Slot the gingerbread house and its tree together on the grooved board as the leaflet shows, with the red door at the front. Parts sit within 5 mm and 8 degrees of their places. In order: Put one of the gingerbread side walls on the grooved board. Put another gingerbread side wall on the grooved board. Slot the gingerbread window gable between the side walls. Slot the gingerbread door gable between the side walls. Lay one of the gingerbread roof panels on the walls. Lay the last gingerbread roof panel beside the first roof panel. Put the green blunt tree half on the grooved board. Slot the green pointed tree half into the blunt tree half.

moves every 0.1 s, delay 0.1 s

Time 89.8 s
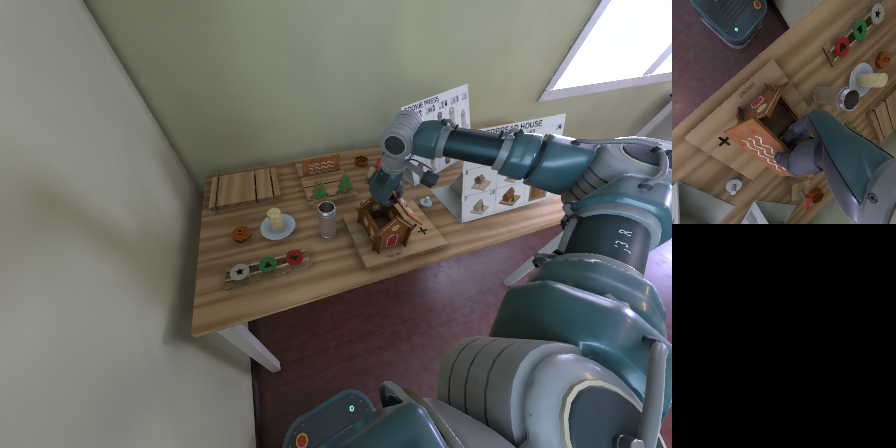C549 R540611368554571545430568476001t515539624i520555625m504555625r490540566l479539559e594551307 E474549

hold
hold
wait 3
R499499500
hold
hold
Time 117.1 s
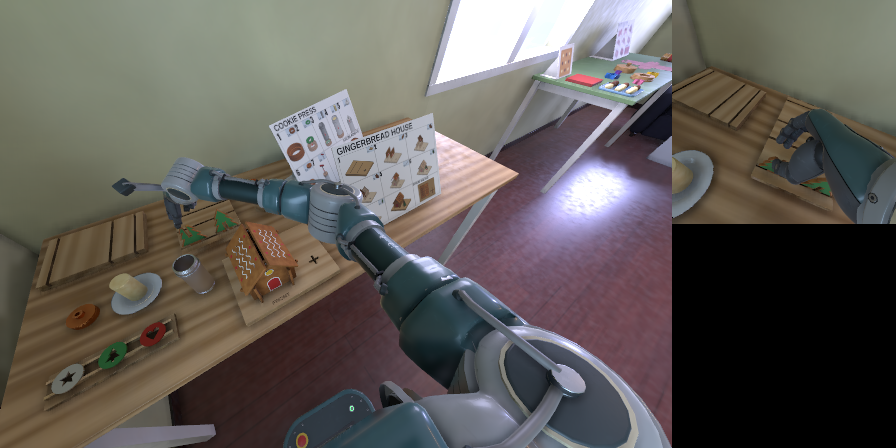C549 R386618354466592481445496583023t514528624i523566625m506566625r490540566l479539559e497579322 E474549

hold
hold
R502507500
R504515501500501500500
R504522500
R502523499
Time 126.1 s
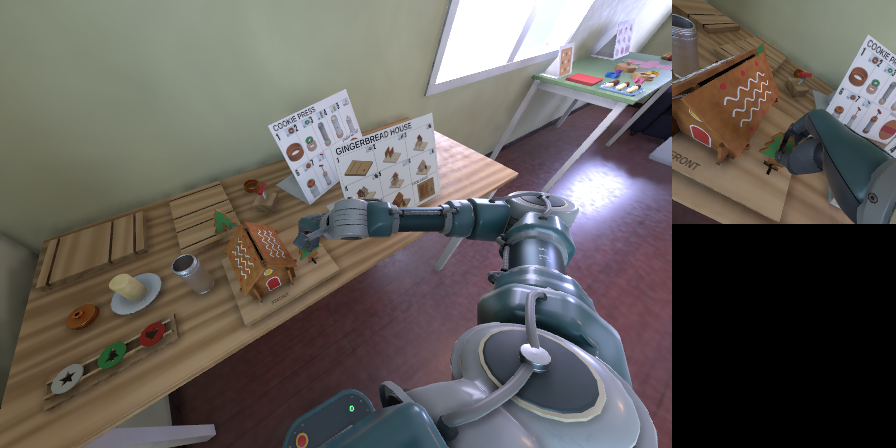C549 R478629339482598496441492581001t515541624i519557626m503556626r490540566l479539559e584578313 E474549

hold
hold
hold
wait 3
R502502495501500501500
R504505492
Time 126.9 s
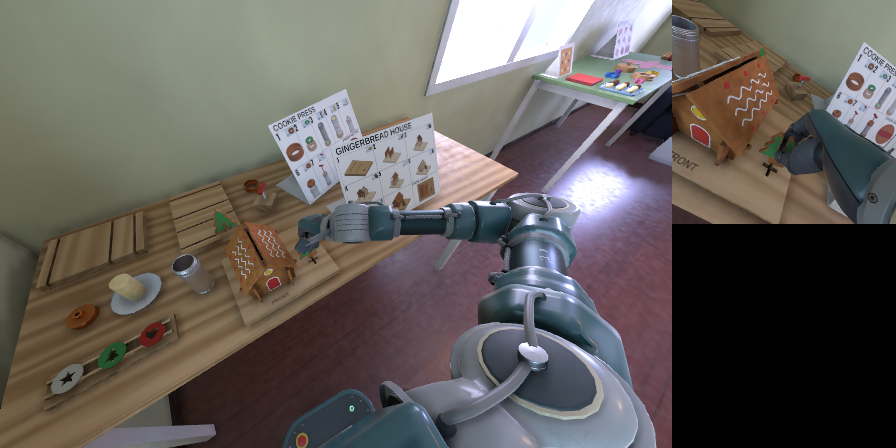C549 R478629339481598499441489580001t515541624i519557626m503556626r490540566l479539559e585578313 E474549

R503505494
R500503498
R498503500
R498503500
R499502500
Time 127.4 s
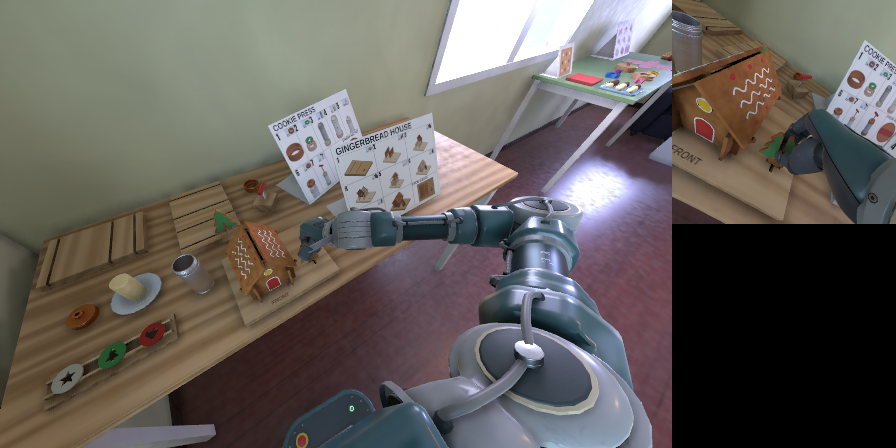C549 R479632337480598500441488580001t515541624i519557626m503556626r490540566l479539559e586579312 E474549

R500501499
R499502499
R499502499
R498501498
R498501497500500501500
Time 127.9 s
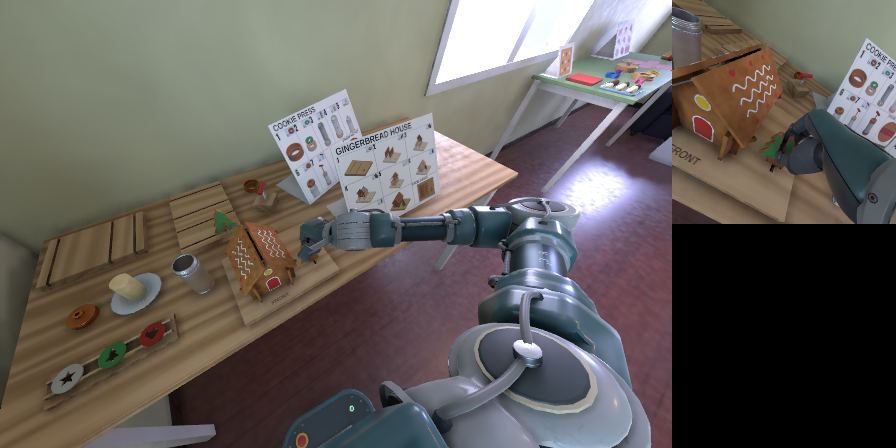C549 R478633338480598500441488580001t515541624i519557626m503556626r490540566l479539559e586580312 E474549

R498501498499500502500
R500500499498500504500
R503501500496500506500
R505502502494500509500
R506504503493500511500
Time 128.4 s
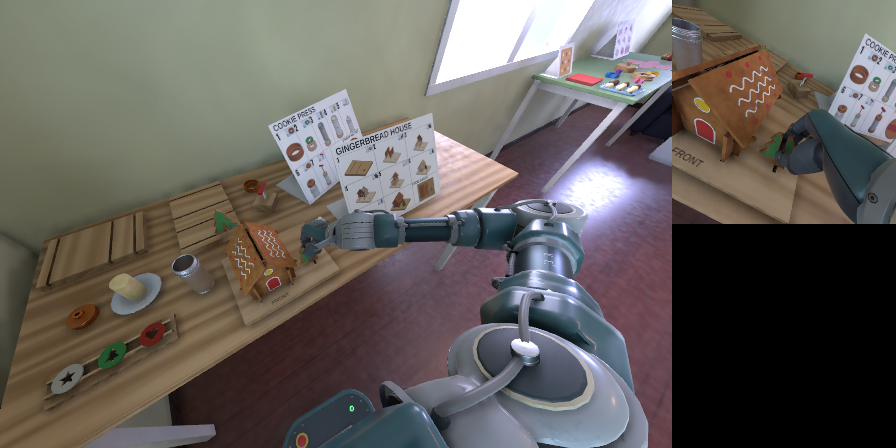C549 R479634338473596495442488580001t515541624i519557626m503556625r490540566l479539559e587579310 E474549

R507505503493500512500
R505503502495500508500
R502501500498500504500
R500500499499500501500
hold
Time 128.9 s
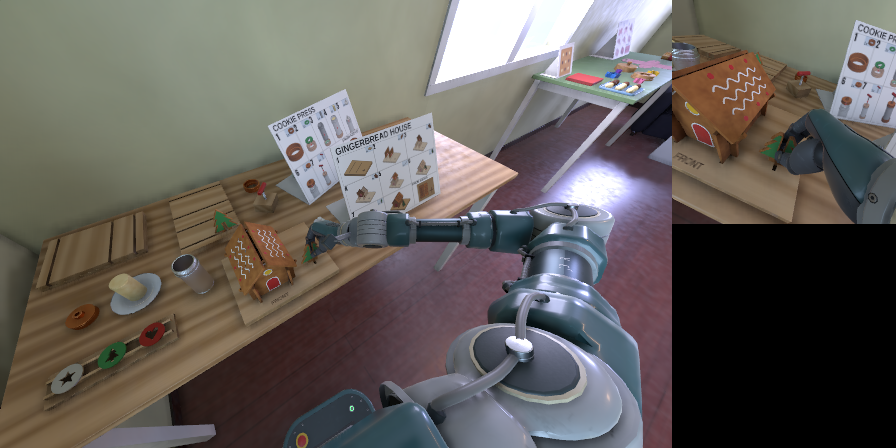C549 R480635339459590487443486581001t515541624i519557626m503556625r490540566l479539559e592577306 E474549

hold
hold
R500503499
R500507499
R499505499
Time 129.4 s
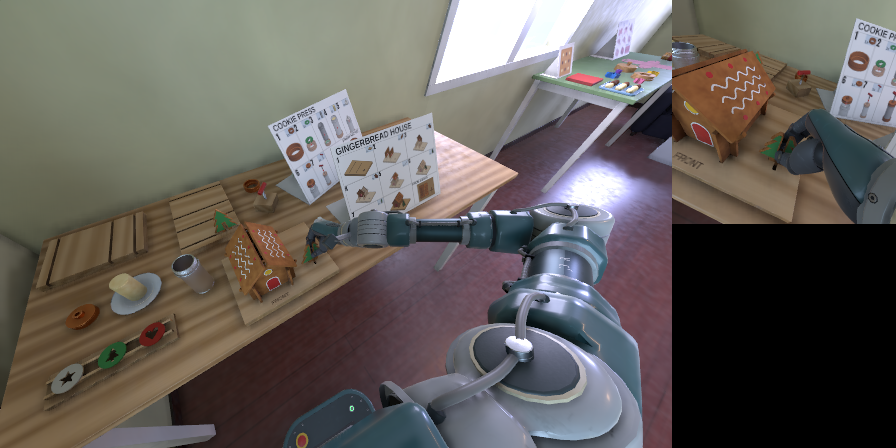C549 R481636339459590487443487581001t515541624i519557626m503556625r490540566l479539559e593577306 E474549

hold
hold
Rt498500500i501496499m500499500
Rt499500500i500499500
Rt500500499i500501500m500501500
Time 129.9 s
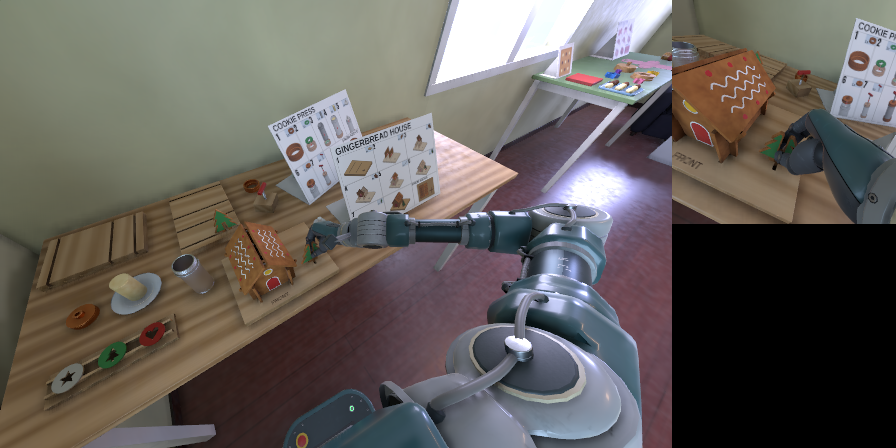C549 R480636340459590487443486581002t515540624i520557626m503556626r490540566l479539559e592578306 E474549

Rt500500499m500501500
Rt500499500i499502500m500502500
Rt500498500i499502500m500503500
Rt500493500i500506500m500506500
R500498499t500490500i502508500m501508500
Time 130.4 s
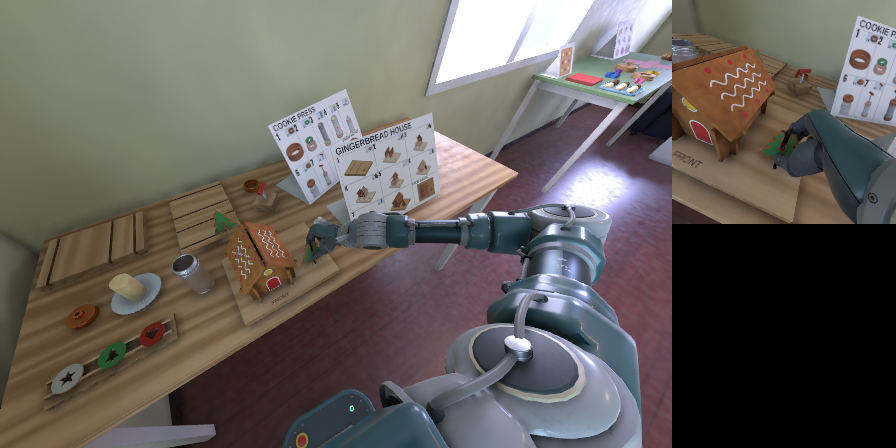C549 R480637339460590486443487581007t515538624i519560626m503559626r490540566l479539559e592578306 E474549

R500487499i503505500m502506500
R499473499i503502500
R497459501t500498500i503500499
R492452505499500501500m501500499
R478465519497500502500m501500500e484494517
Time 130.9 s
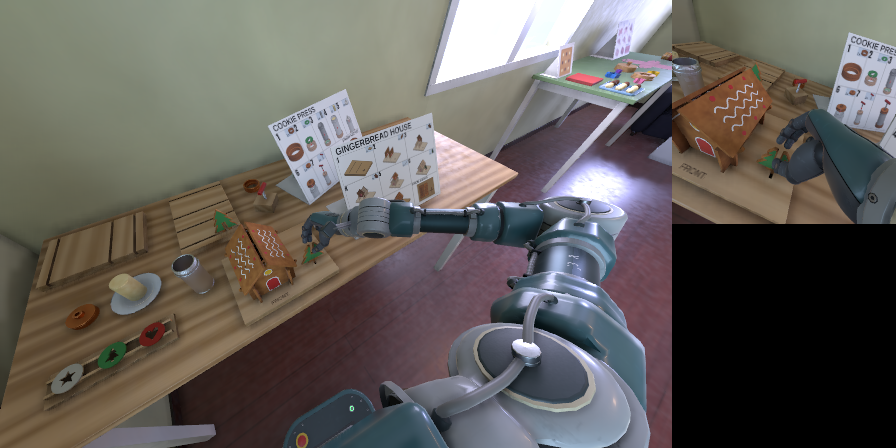C549 R480627340459590487444487581023t515528624i523566626m505566626r490540566l479539559e593574306 E474549

R463483534496500503500t500499500m501500500e468505528
R455495543494500504500
R455499543493500505500
R455501541493501506500
R454502539493501507500
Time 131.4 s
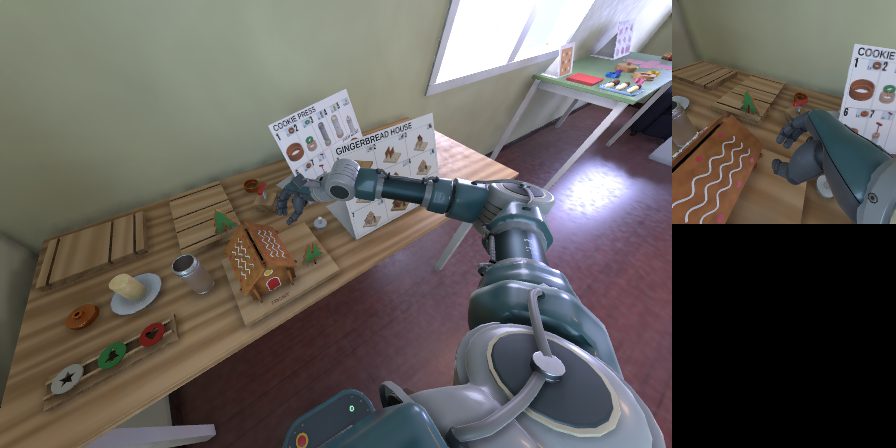C549 R460617359453585477444492582024t515527624i524566625m506566625r490540566l479539559e577576319 E474549

R451503536493501507500
R449503532493501506500
R445504522493501505500e441508512
R444505512494501505500
R449507502495502505500
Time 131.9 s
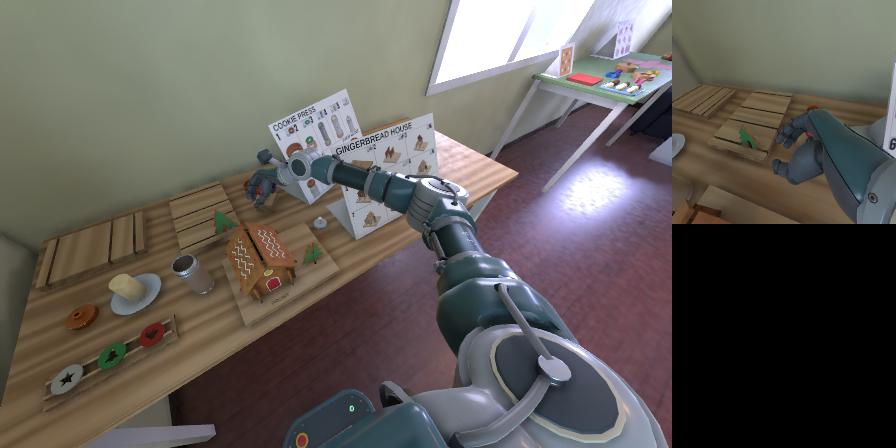C549 R432618375445576465445498583024t515527624i524566625m506566625r490540566l479539559e548582328 E474549

R458511495496502504500
R473513493498501502500
R485512495499500501500
R493508497
hold
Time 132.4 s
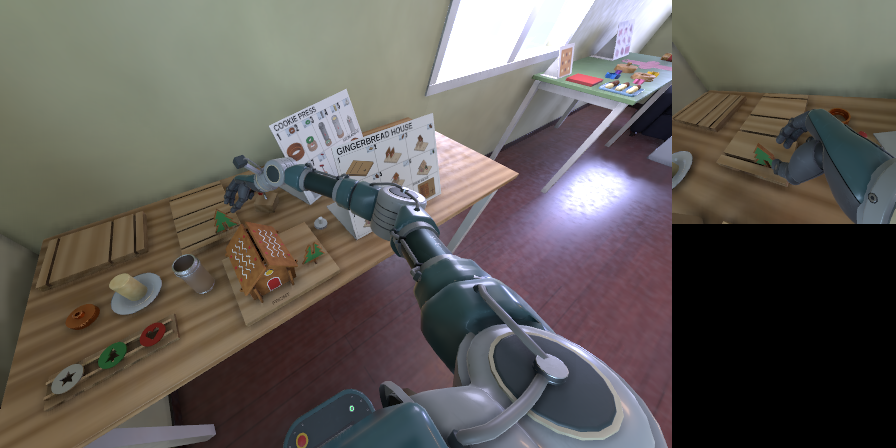C549 R416623374441571461445500584024t515527624i524566625m506566625r490540566l479539559e529587328 E474549

R499501498
hold
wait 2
R498509497500501500500
R495518495
R493524494
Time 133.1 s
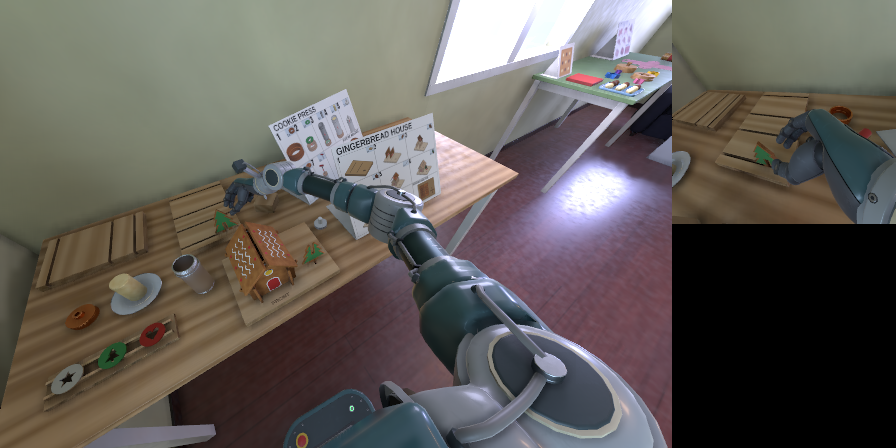C549 R415627373440571462446500584024t515527624i524566625m506566625r490540566l479539559e528588327 E474549

R493524494
R494522494
R495516495
R498509497
hold
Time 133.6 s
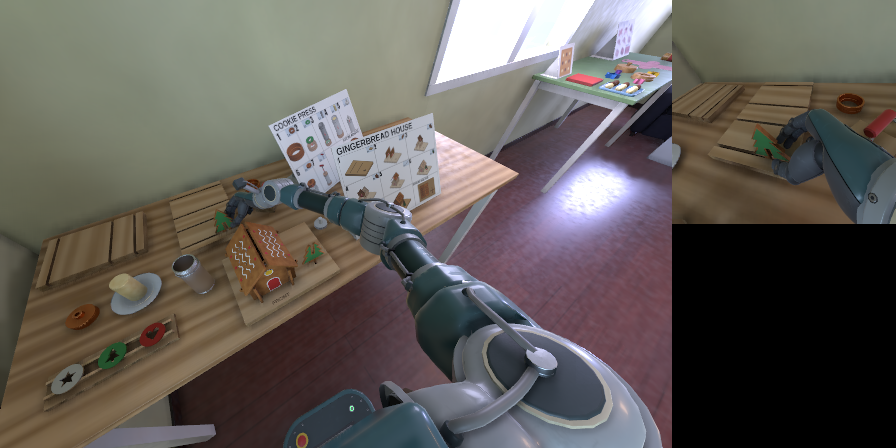C549 R412638371440571462446500584024t515527624i524566625m506566625r490540566l479539559e524594324 E474549

hold
hold
R499499498t502514500i498492500m497491501
hold
Ri498492500m498490499
Ri499492499
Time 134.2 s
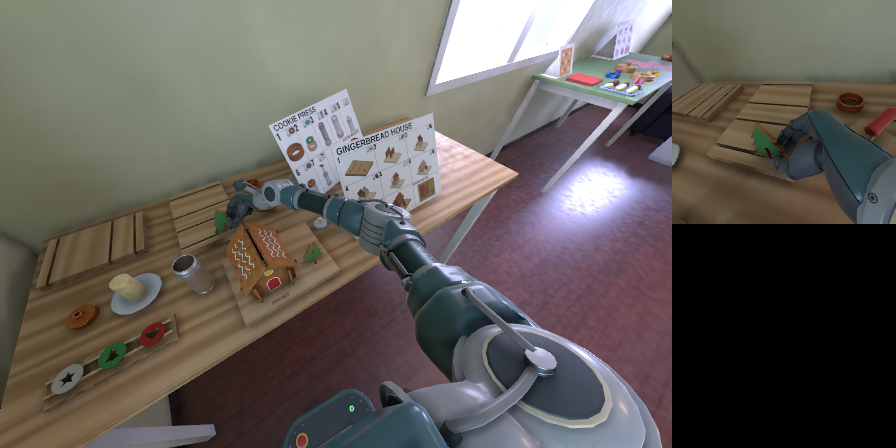C549 R412638372440570462446500584009t516536625i522561625m504560627r490540566l479539559e523595324 E474549

Rt500503499i499493499m501496499
Rt499505498i499491498m501494498
Rt499508497i499491498m501492498
Rt499511496i499489497m501492497
Rt500515494i499488495m500492496
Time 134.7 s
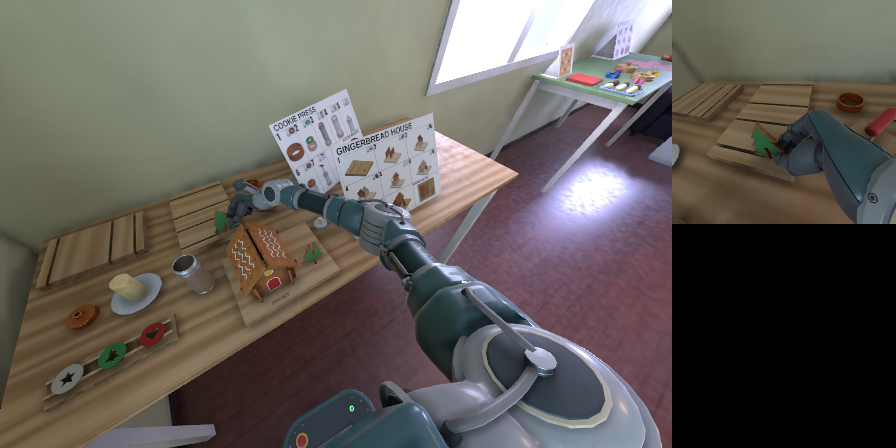C549 R412638372440570462446500584002t516537625i521554625m504555626r490540566l479539559e523595324 E474549

Rt500519493i499488495
Rt501522491i499492496m499494495
hold
hold
hold
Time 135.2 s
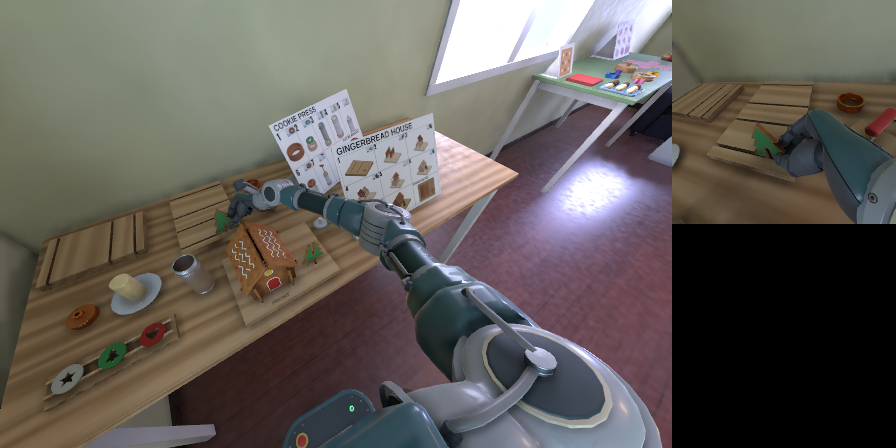C549 R412638372440570462446500584001t515538624i520554625m503554625r490540566l479539559e523595324 E474549

R500489498e502492504
R502476500500501500500e506485508
R511464506500506500500
R521459511500511500500
R528456515500515500500
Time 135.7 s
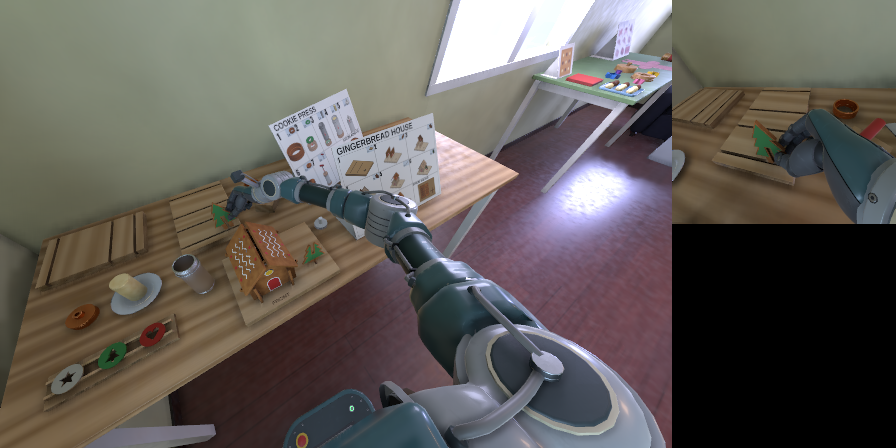C549 R414629373439570464449500586001t515539624i520555625m503555624r490540566l479539559e528589327 E474549

R531457517500517500500
R532458518500518500500
R531459517500518500500
R528463516500516500500
R525469514500513500500
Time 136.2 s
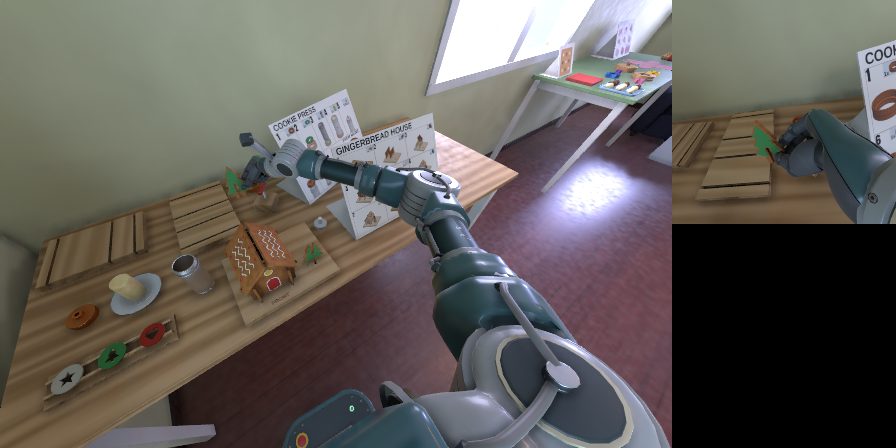C549 R428609382431570482475500597001t515539624i520555625m503555624r490540566l479539559e544578330 E474549

R519477510499509499500e510487501
R513483507499505499500e507488501
R506491503500502500500
hold
hold
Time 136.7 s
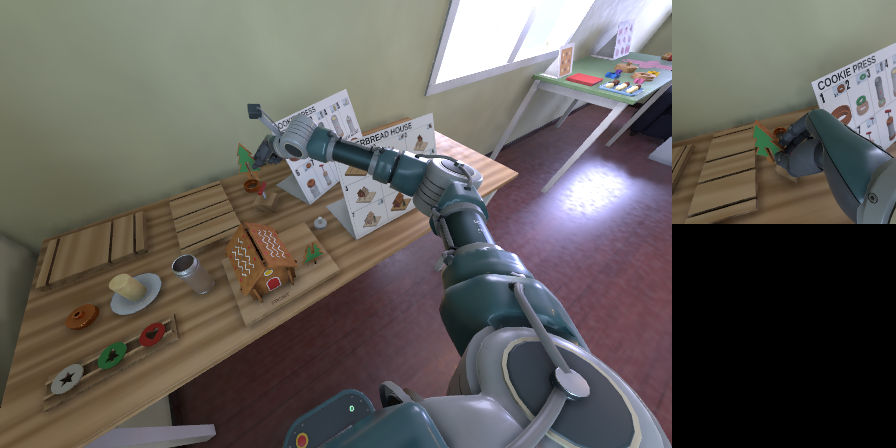C549 R439596389429571495493500600001t515539624i520555625m503555624r490540566l479539559e550573330 E474549

B500501500
B499507498
B496518494
B494532489
B492544486
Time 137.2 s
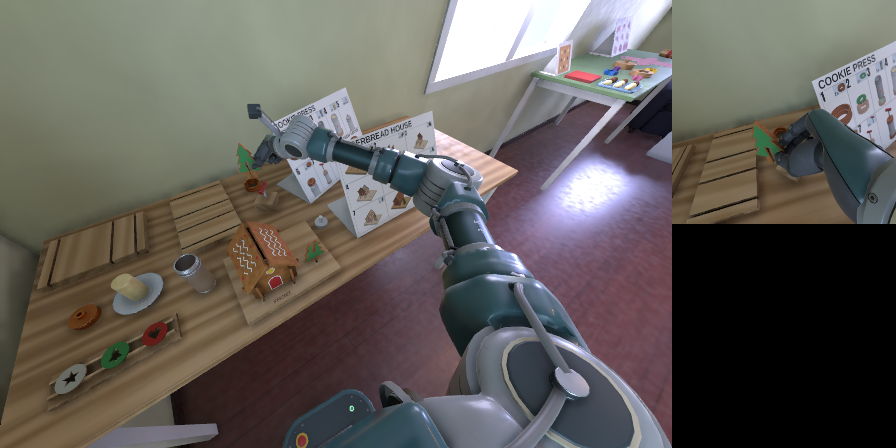C549 R438596389429570495493500600001t515539624i520555625m503555624r490540566l479539559e549573330 E474549

R497498496 B490553483
B489559481
B488562479
B488562479
B489559480
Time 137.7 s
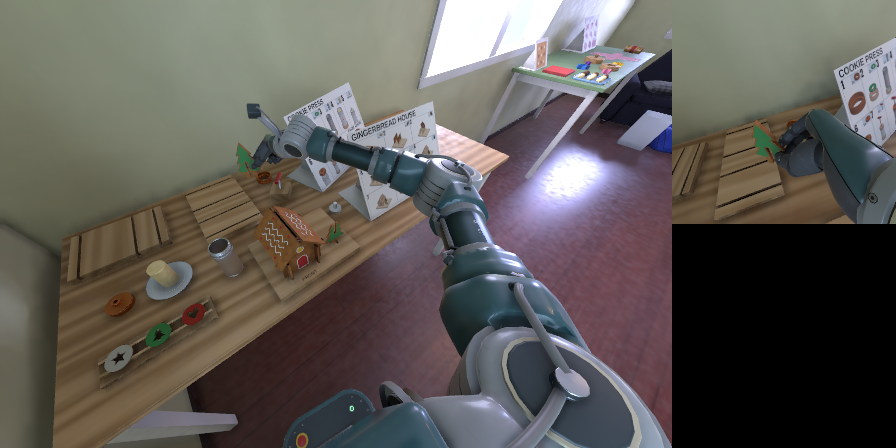C549 R439596389429570495493500600001t515539624i520555625m503555624r490540566l479539559e551573333 E474549

B491554482
B492546485
B493535489
B495522493
B498509496
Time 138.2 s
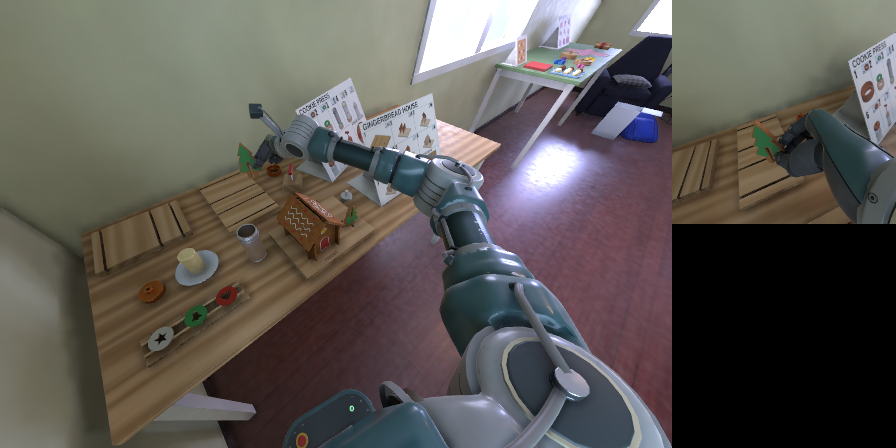C549 R440596390429571495493500600001t515539624i520555625m503555624r490540566l479539559e552573332 E474549

hold
hold
hold
hold
hold
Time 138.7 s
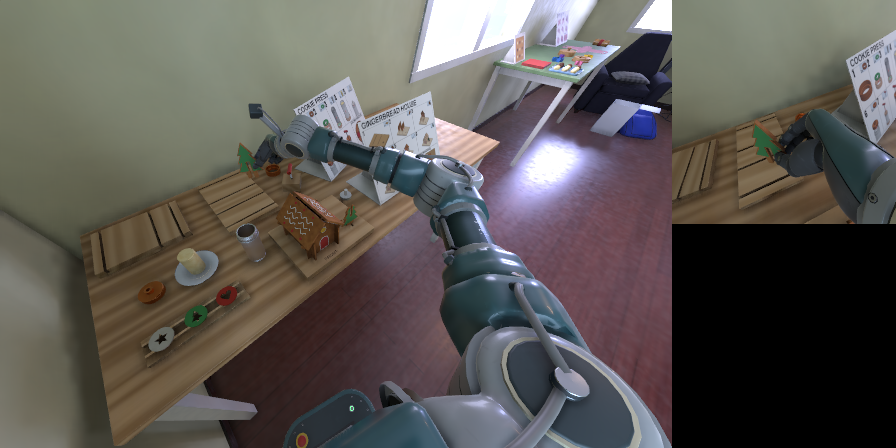C549 R439596389429570495493500600001t515539624i520555625m503555624r490540566l479539559e550573330 E474549

hold
hold
hold
R511496495500503500500
R525492491501506500500
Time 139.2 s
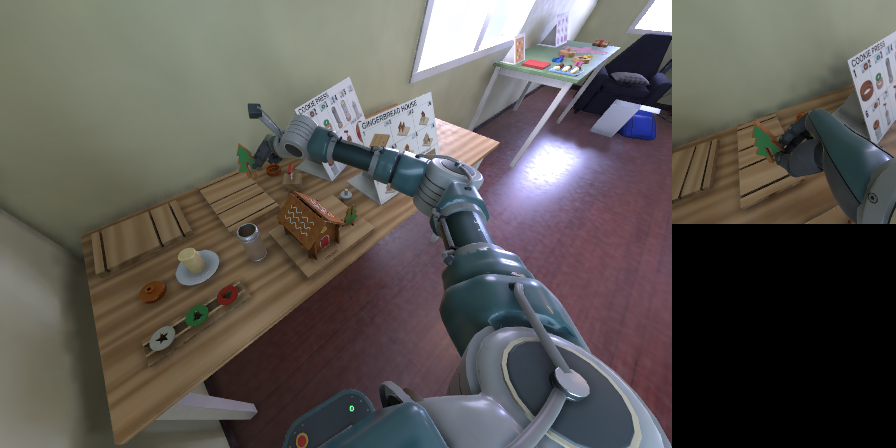C549 R439596389429570495493500600001t515539624i520555625m503555624r490540566l479539559e550573330 E474549

R541489487501511501500
R551489484501515501500
R556491483501518501500
R558494482501520501500e543496480
R558499482502522502500e541495478
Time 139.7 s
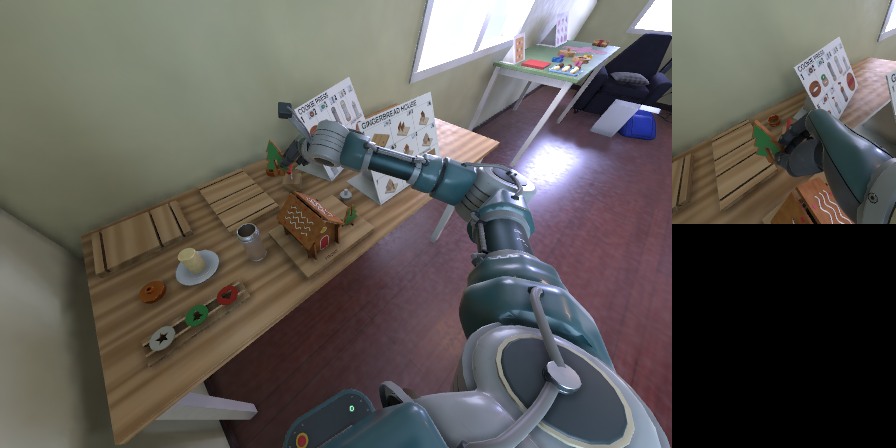C549 R464591383429569515519498598001t515539624i520555625m503555624r490540566l479539559e569572324 E474549

R558505482502523502500
R556512482501523501500
R555519482501523501500
R552526483501522501500
R548529485501520501500
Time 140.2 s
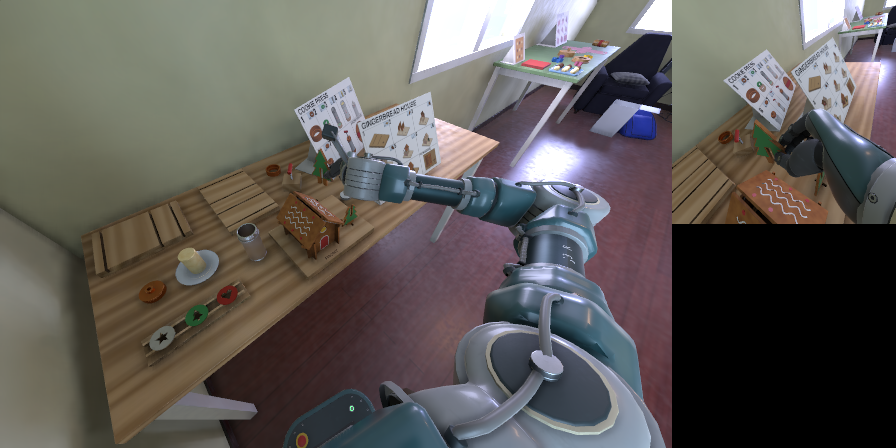C549 R495597376439565545558497582001t515539624i520555625m503555624r490540566l479539559e588571312 E474549

R540530487501516501500
R531529490501512500500
R518524494500507500500
R507519497500504500500
R502511498
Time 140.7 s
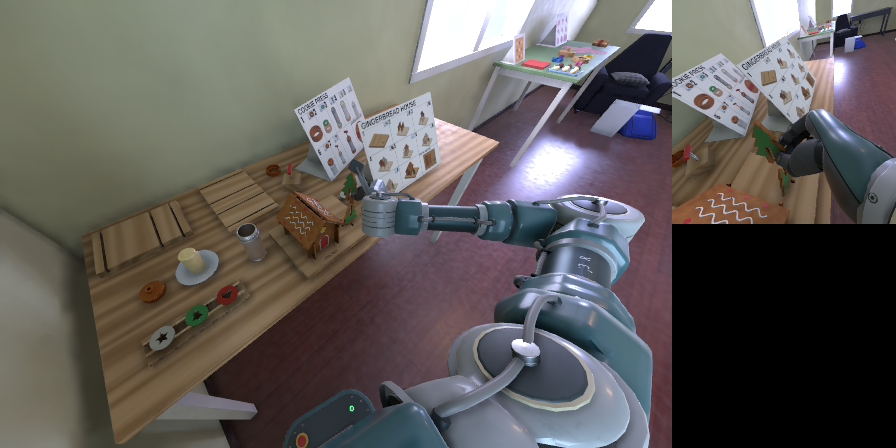C549 R512611372450564558574497567001t515539624i520555625m503555624r490540566l479539559e595572305 E474549

R500504498
hold
R499500498
hold
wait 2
R499501498502501498500e499499502
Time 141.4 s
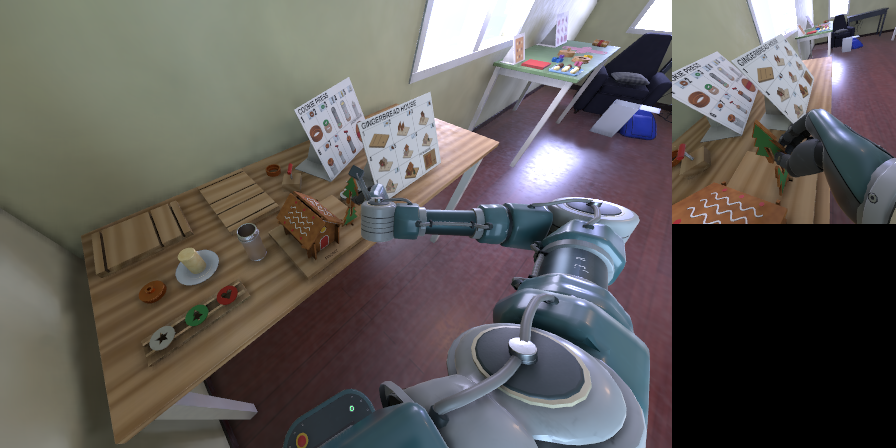C549 R513613372451564559575497566001t515539624i520555625m503555624r490540566l479539559e595573305 E474549

R499502497504501496500
R499504498503501497500
R499507498
R500509499
R500511498
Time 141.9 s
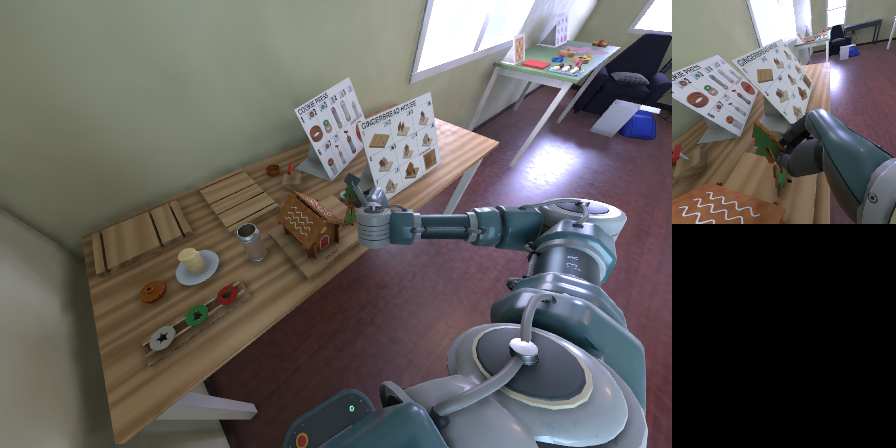C549 R513616371454563562576492565001t515539624i520555625m503555624r490540566l479539559e594575306 E474549

R500513498
R499514499
R499513499
R500511498
R500508498
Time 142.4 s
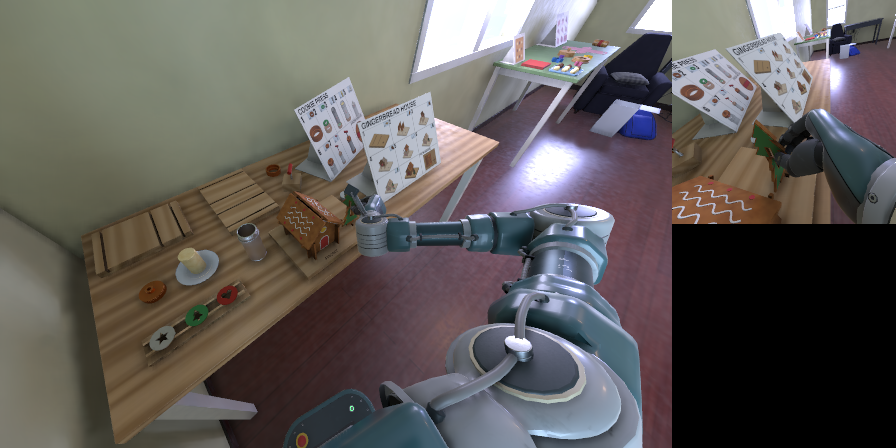C549 R513623371454563562576492565001t515539624i520555625m503555624r490540566l479539559e593577306 E474549

R500506499
R500505499
R499505499
R499507498
R500508498
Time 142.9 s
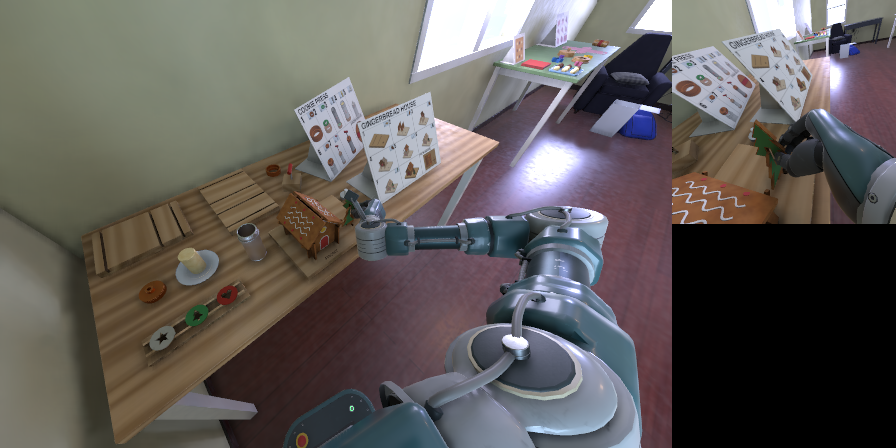C549 R513627372454563562576492565001t515539624i520555625m503555624r490540566l479539559e592579306 E474549

R501510498502500501500
R501512498503500503500
R501512497503500503500
R501509497503500503500
R500505498503500502500
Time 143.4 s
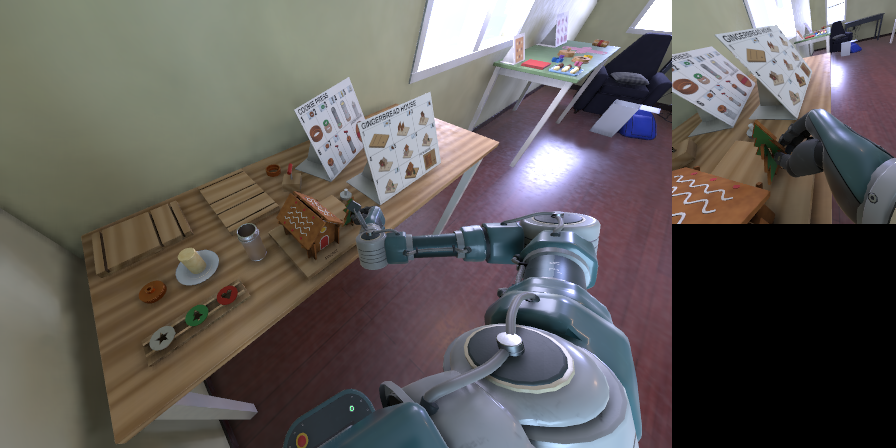C549 R513633371452559564576492564001t515539624i520555625m503555624r490540566l479539559e592582305 E474549

R500502499
hold
hold
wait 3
R499501499501500501500
R498502500e499499502
